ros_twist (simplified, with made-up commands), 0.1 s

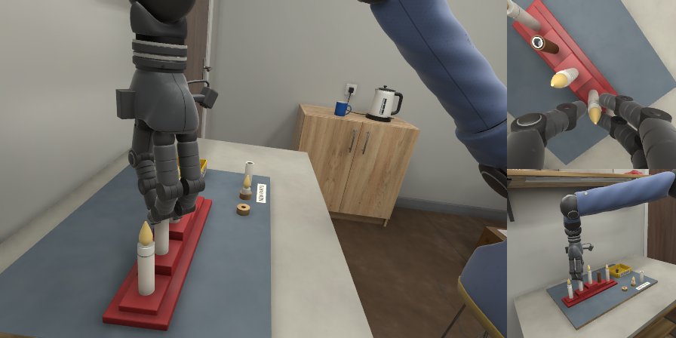R 839 44 981, 0 0 -100, -69 73 0, 14, tips 0 -18 177, 15 20 178, -15 16 177. Camera 738 411 1198, -5 -92 -38, -99 1 12

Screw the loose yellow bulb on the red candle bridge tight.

twist: {linear: {x: 0.004, y: 0.006, z: -0.002}, angular: {x: 0.00, y: 0.01, z: 1.98}}
gripper: {position: 0.023}
thumb: {thumb_x: 0.000, thumb_y: 0.000, thumb_z: 0.000}
index: {index_x: 0.000, index_y: 0.000, index_z: 0.000}
middle: {middle_x: 0.000, middle_y: 0.010, middle_z: 0.000}
